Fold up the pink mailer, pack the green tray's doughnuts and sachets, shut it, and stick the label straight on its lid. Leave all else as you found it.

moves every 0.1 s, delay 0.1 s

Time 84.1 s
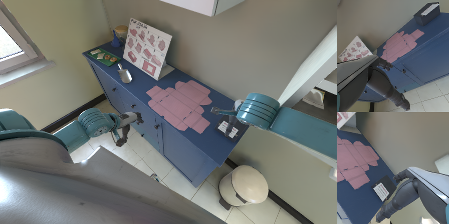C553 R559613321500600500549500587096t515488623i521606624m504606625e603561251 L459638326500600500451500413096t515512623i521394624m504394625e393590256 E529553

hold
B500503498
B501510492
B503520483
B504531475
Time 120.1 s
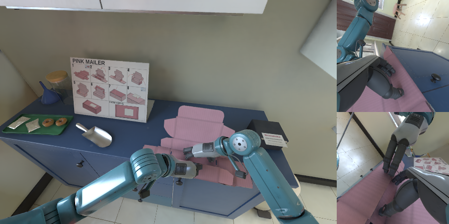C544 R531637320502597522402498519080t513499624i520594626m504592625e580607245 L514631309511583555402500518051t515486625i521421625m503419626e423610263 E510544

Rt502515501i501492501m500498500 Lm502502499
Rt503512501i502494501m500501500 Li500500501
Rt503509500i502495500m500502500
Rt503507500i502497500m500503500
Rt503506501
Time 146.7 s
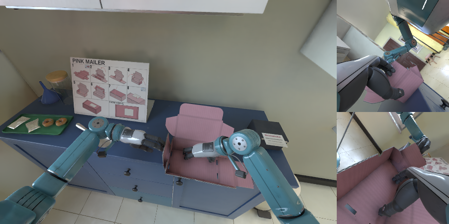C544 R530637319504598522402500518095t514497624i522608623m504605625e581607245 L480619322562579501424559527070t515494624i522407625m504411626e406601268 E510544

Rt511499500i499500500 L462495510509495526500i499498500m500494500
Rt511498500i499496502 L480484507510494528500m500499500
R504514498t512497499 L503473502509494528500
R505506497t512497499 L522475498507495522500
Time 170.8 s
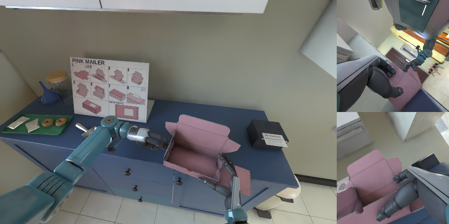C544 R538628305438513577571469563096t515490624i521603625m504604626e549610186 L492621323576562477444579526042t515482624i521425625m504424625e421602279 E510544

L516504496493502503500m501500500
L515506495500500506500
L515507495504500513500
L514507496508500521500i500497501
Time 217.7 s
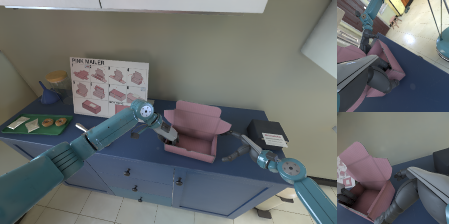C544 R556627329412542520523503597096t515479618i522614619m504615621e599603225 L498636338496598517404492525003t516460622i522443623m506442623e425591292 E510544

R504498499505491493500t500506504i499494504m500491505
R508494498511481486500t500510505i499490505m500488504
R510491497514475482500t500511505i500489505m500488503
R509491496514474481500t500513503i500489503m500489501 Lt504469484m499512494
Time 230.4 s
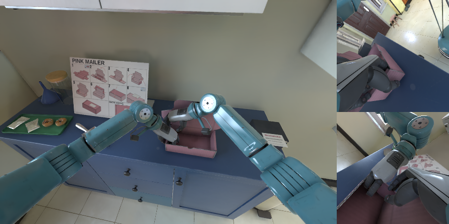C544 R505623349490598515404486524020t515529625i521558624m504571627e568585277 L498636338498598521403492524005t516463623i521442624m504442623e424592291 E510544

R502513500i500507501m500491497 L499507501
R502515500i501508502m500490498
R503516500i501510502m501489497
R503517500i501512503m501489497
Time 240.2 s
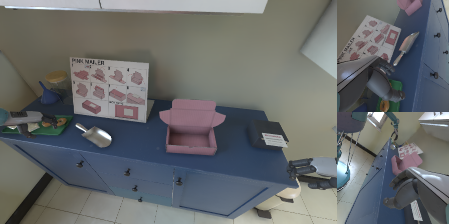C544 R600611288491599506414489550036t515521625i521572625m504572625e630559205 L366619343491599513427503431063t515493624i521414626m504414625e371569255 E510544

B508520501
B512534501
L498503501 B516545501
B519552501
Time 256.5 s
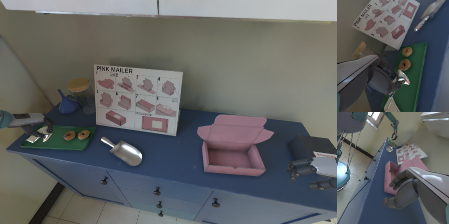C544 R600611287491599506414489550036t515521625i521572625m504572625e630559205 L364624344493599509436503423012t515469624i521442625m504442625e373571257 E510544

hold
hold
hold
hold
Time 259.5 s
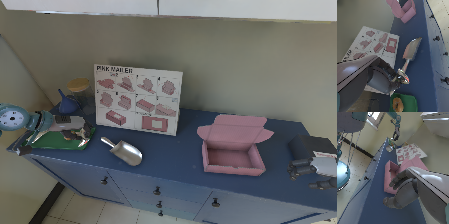C544 R600611287491599506414489550036t515521625i521572625m504572625e630559205 L421613329492598518414503450009t515467624i521443625m504443625e370568249 E510544

L565498488501512500500t500497500e514518528
L565499489501512500500e524533530
L566499490501512499500t500497499
L565499490501512499500
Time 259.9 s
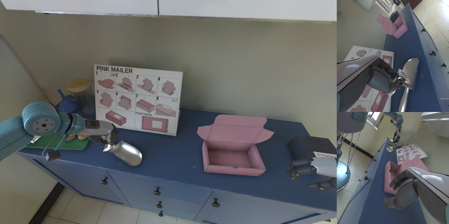C544 R600611287491599505414489550036t515521625i521572625m504572625e630559205 L453612323496598521406503467010t515468625i521443625m504443626e379579261 E510544

L565499490501511500500
L565499491501511500500
L566499493501511500500
L566499495501511500500
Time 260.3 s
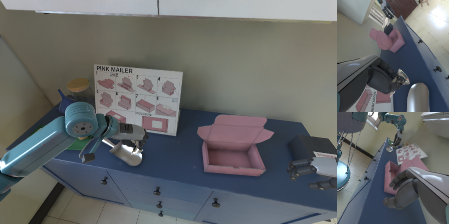C544 R600611287491599505414489550036t515521625i521572625m504572625e630559205 L477612320499597522402503481011t515469625i521443625m504443626e399591276 E510544

L566499496501511499500
L565499496501511499500i500501500
L565499496501511499500e558505519
L565499496501511499500e558501516
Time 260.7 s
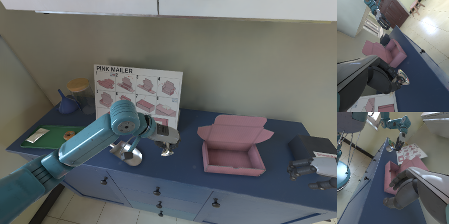C544 R600611287491599505414489550036t515521625i521572625m504572625e630559205 L505611318503597523400503497011t515468625i521442626m504443626e423595287 E510544

L566500497501508499500e557497513
L566502499501505500500e557494509
L566502500501502499500
L566502500501501499500
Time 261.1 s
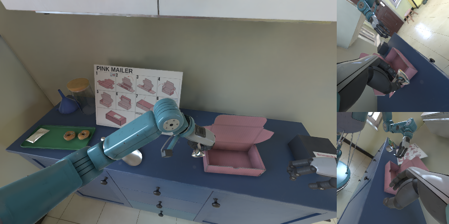C544 R600611287491599505414489550036t515521625i521572625m504572625e630559205 L534612317505597524400503508011t515468625i521442626m504443626e448593291 E510544

L566503500501500499500t500497500e550475509
L563506500501500499500e543465514
L550517502e533468510
L534530502e523479503
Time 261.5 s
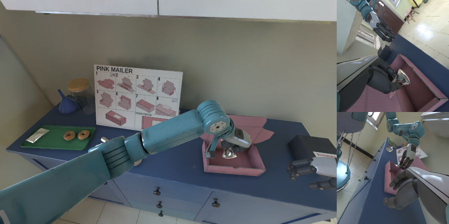C544 R600611287491599506414489550036t515521625i521572625m504572625e630559205 L561614317505597525400503509011t515469625i521442626m504443626e468580295 E510544

L517540502e511489502
L505542502i500502499e502495502
L499536502t501496499e499499501
L498527501500499499500e500503498
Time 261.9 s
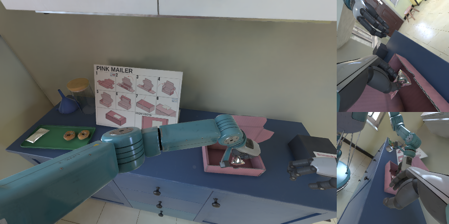C544 R600611287491599506414489550036t515521625i521572625m504572625e630559205 L568630317505597526400503509011t515469625i521442626m504443626e471577295 E510544

L499515500
hold
hold
hold
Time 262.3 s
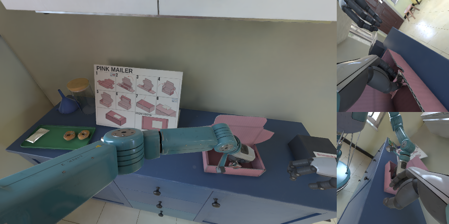C544 R600611287491599506414489550036t515521625i521572625m504572625e630559205 L568635317506596526400504508010t515468625i521442625m504443626e472578295 E510544

Lt500498499i500501500m500501500
Lt500504500i500493501m500493501
Lt500513500i500483500m500483500
Lt500517500i500480500m500481499
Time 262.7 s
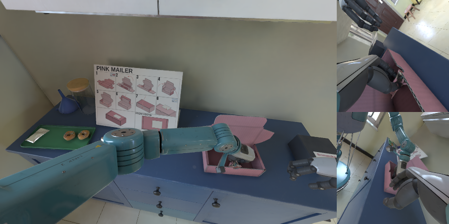C544 R600611287491599506414489550036t515521625i521572625m504572625e630559205 L568635317506596526400504508022t515472625i521435626m504436626e472578295 E510544

Lt501515499i500485499m500484498
L500500500t500508499m500492499
Lt500502500m500497500
hold
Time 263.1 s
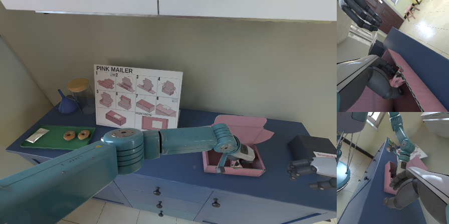C544 R600611287491599506414489550036t515521625i521572625m504572625e630559205 L567635317506596526400504508050t515486624i521421625m504421625e472578295 E510544

hold
hold
hold
hold
L500495500
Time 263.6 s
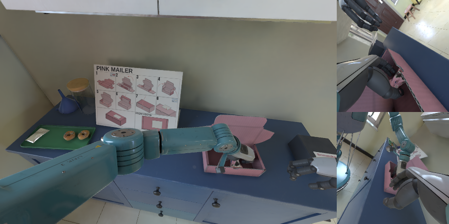C544 R600611287491599506414489550036t515521625i521572625m504572625e630559205 L567635317506596526400504508050t515486625i521420625m504421625e472578295 E510544

L500484500e498486509
L498469500e494479515
L492455500e487478518
L480452500e475485518
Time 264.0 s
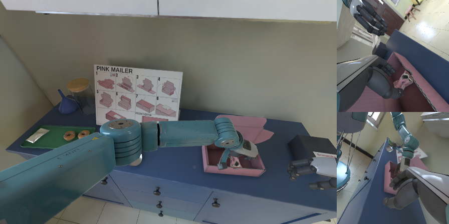C544 R600611287491599506414489550036t515521625i521572625m504572625e630559205 L566623317506596526400504508050t515486625i521420625m504421625e468571300 E510544

L460463501
L443479501
L434490501499500500500
L433496500498500501500
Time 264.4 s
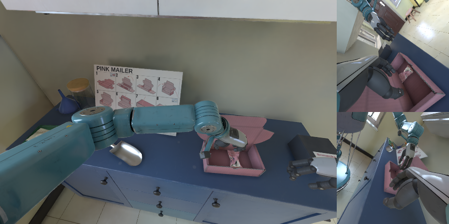C544 R600611287491599506414489550036t515521625i521572625m504572625e630559205 L545612318507596526400505508050t515486625i521420625m504421625e446570307 E510544

L433499499498500501500
L433500500498496501500
L432500503497486500500
L433501504497477500500
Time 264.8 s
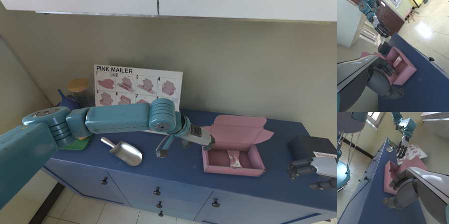C544 R600611287491599506414489550036t515521625i521572625m504572625e630559205 L516611318504597524400505499050t515486625i521420625m504421625e419570304 E510544

L433502505497472500500e444499476
L434502505497470500500e447495473
L434501506497470500500
L434501506497470500500
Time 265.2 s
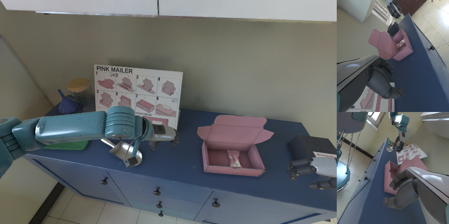C544 R600611287491599506414489550036t515521625i521572625m504572625e630559205 L488611320496598520409505458050t515486625i521420625m504421625e396569292 E510544

L434502506497470500500
L434501507497470499500
L434501510497469498500
L435501511498469498500
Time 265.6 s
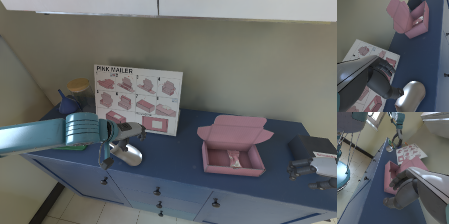C544 R600611287491599506414489550036t515521625i521572625m504572625e630559205 L456612324491599511441504419050t515486625i521420625m504421625e378562277 E510544

L435501512499469498500
L434500512499469498500
L434501512498469497500
L434501512499469497500
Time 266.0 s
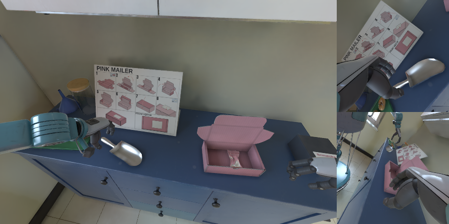C544 R600611287491599506414489550036t515521625i521572625m504572625e630559205 L431612328491599505478503403050t515486625i521420625m504421625e369550263 E510544

L434501513499469498500
L435502514500469498500
L435504515501469497500
L435505515501470497500
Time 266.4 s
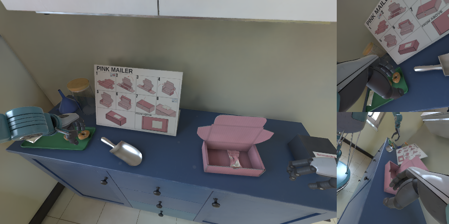C544 R600611287491599506414489550036t515521625i521572625m504572625e630559205 L403613334494600502524503403050t515486625i521420625m504421625e366542256 E510544

L435505515501470497500
L435504515501469497500
L435504515502469497500
L436506516502470498500
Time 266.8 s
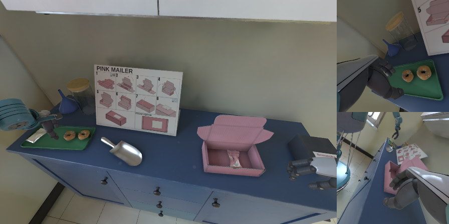C544 R600611287491599506414489550036t515521625i521572625m504572625e630559205 L376615340499600501564502423050t515486625i521420625m504421625e366542256 E510544

L437510517502470499500
L438513518503470499500
L438514519503470500500e513525529
L448512516502475500500e515522529
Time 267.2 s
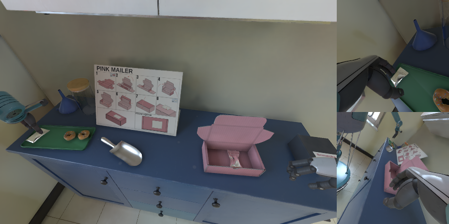C544 R600611287491599506414489550036t515521625i521572625m504572625e630559205 L346621349500600505593502463050t515486625i521420625m504421625e369551265 E510544

L472507510501487501500e510512518
L493503503501496501500
hold
hold
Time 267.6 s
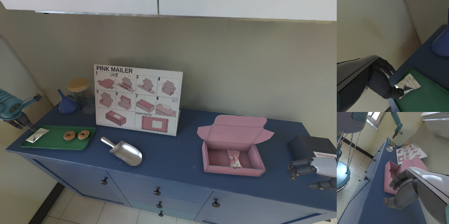C544 R600611287491599506414489550036t515521625i521572625m504572625e630559205 L341621350500600506595502470050t515486625i521420625m504421625e372554269 E510544

L503516501t500496500i500504500m500504500
L505530501500499500500i500505500
L504531501t500495499i500502500m500501500
L501523500t501482497i499509499m500504499
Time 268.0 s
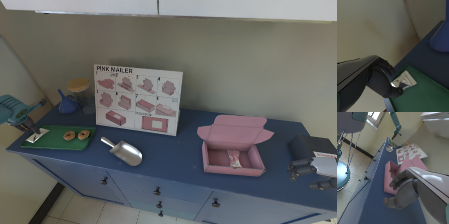C544 R600611287491599506414489550036t515521625i521572625m504572625e630559205 L343632350499600506596502471042t515481624i521424625m504424625e374558271 E510544

L500516500t500496499i500503500m500501500
L500512500t501488498i500510499m500506499
L501507500t500509502i500497501m500499501
L500503500t500509501i500495500
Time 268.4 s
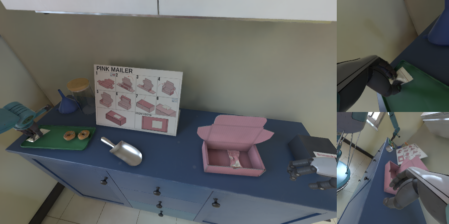C544 R600611287491599506414489550036t515521625i521572625m504572625e630559205 L342636350499600506596503471032t515475624i521429625m504427624e375561273 E510544

Lt499511501
Lt500505500i500495500m500497501
Lt500501500i500498500
Lt500496500i500501500m500500501
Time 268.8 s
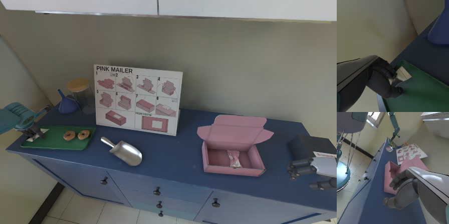C544 R600611287491599506414489550036t515521625i521572625m504572625e630559205 L342636350499600506596503471042t515482624i521424625m504427625e375561273 E510544

Lt500491500i500508500m500506501
Lt500488500i500511500m500511500
Lt500489500i500511500m500511500
Lt500497500i500505500m500501500
